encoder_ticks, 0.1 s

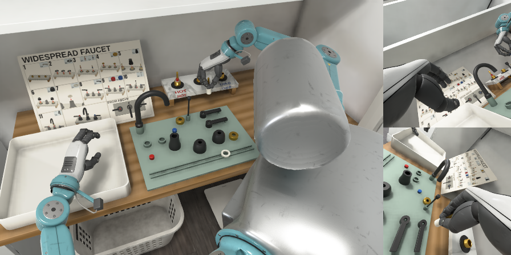R joints 93 80 -64 115 94 -70 4, 482 -335 158, 0 0 -100, 85 52 0, 0, tips 15 39 123, 21 49 124, 3 58 126. L joints 49 42 -34 98 126 -29 -57, 588 109 148, 35 -78 -51, -37 39 -84, 40, tips 15 -19 124, 21 -75 125, 4 -74 125. Torso joints 229. Base. Camera 81 375 709, 40 -60 -69, -82 -57 2
3110,2960,1322,3354,3122,1249,2092,0,15,39,123,21,49,124,3,58,126,2600,2531,1662,3168,3479,1716,1402,40,15,-19,124,21,-75,125,4,-74,125,229,0,0,2048

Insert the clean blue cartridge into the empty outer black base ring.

3089,3005,1330,3285,3137,1255,2029,0,17,55,117,21,42,121,4,48,121,2600,2531,1662,3167,3479,1716,1401,40,14,-19,124,21,-75,125,4,-75,125,229,0,0,2048
